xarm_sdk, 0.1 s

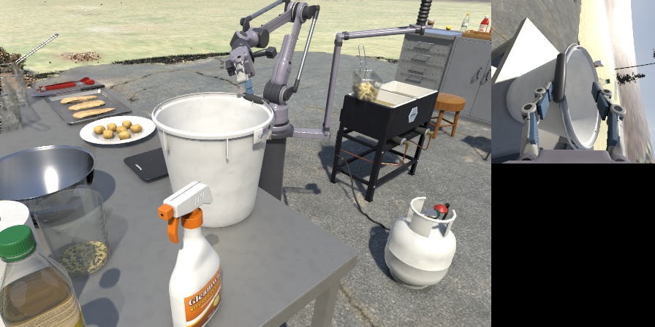R 438 -76 280, 92 18 -35, 40 -30 87, 65. Camera 1303 2 536, -87 -8 -48, -10 99 2
arm.set_servo_cartesian([438.3, -75.7, 279.6, 112.2, -20.3, 93.3])
arm.set_gripper_position(518)

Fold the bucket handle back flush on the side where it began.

arm.set_servo_cartesian([439.4, -77.7, 307.6, 111.6, -20.8, 94.0])
arm.set_gripper_position(517)
